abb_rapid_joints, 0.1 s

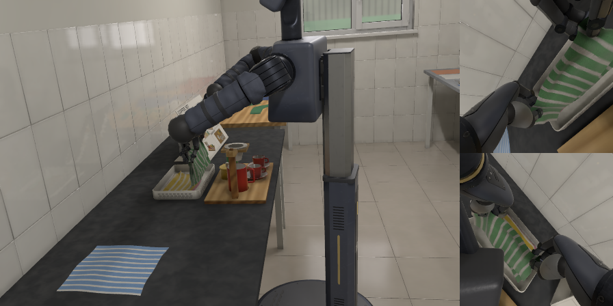R joints 90 45 -112 112 53 -48 56, 509 -132 180, -8 -5 -100, 88 46 -10, 0, tips 20 48 121, 26 59 126, 5 47 121, -10 43 56, -22 42 51. L joints 62 17 -88 104 29 -104 81, 475 42 148, -11 27 -96, -99 -8 9, 0, tips 17 -44 122, 23 -57 126, 9 -55 125, -10 -43 56, -22 -41 51. Torso joints 806. Base. Camera -317 1535 706, 36 -88 -31, -93 -36 -8
T_ROB_R: MoveAbsJ [89.8,45.1,-112.5,111.9,53.4,-47.7,55.6], vmax, fine, tool0;
T_ROB_R: g_MoveTo 0.0;
T_ROB_R: Set_thumb [20.3,47.6,121.5];
T_ROB_R: Set_index [26.1,58.6,126.4];
T_ROB_R: Set_middle [5.2,46.5,121.5];
T_ROB_R: Set_ring [-10.0,43.0,55.8];
T_ROB_R: Set_little [-21.9,42.1,50.7];
T_ROB_L: MoveAbsJ [61.7,17.3,-87.6,104.2,29.3,-103.8,80.8], vmax, fine, tool0;
T_ROB_L: g_MoveTo 0.0;
T_ROB_L: Set_thumb [17.4,-44.4,122.2];
T_ROB_L: Set_index [23.5,-57.4,125.8];
T_ROB_L: Set_middle [9.4,-55.1,125.2];
T_ROB_L: Set_ring [-10.0,-43.1,55.9];
T_ROB_L: Set_little [-21.8,-41.4,51.2];
Set_torso [805.6];
Set_base [0.0,0.0,0.0];

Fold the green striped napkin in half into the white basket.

T_ROB_R: MoveAbsJ [90.2,47.1,-112.0,115.5,52.1,-49.1,57.1], vmax, fine, tool0;
T_ROB_R: Set_thumb [19.2,69.2,109.3];
T_ROB_R: Set_index [20.4,39.1,118.2];
T_ROB_R: Set_middle [5.4,40.5,116.9];
T_ROB_R: Set_ring [-10.2,42.7,55.8];
T_ROB_R: Set_little [-21.3,41.4,51.1];
T_ROB_L: MoveAbsJ [61.7,16.9,-87.7,107.1,29.0,-106.8,82.0], vmax, fine, tool0;
T_ROB_L: g_MoveTo 0.1;
T_ROB_L: Set_thumb [19.1,-69.0,109.3];
T_ROB_L: Set_index [20.3,-40.5,118.4];
T_ROB_L: Set_middle [5.4,-40.3,117.1];
T_ROB_L: Set_ring [-10.2,-43.4,55.7];
T_ROB_L: Set_little [-21.2,-40.7,51.5];
